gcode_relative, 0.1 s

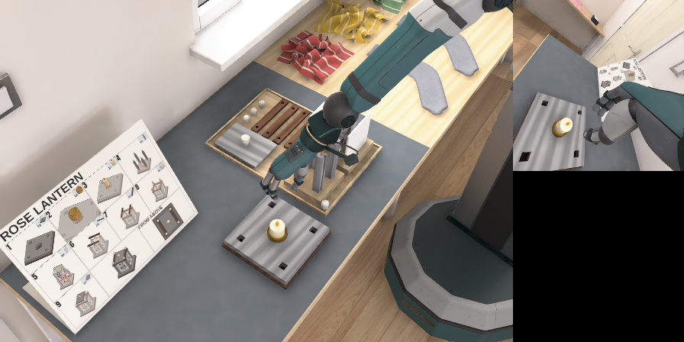R 708 -276 197, 2 -9 -100, 95 -32 4, 36, tips 15 21 125, 24 73 125, 6 72 126. Base. Camera 1267 254 1197, -42 -47 -77, -74 67 -1

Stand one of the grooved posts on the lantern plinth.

G91 G1 X-13.9 Y-2.4 Z6.3 A-2.9 B0.3 C2.5 S31.0
M100 (thumb) 0.0 1.5 0.0
M100 (index) 0.1 -2.4 0.0
M100 (middle) -0.5 -2.3 -0.5
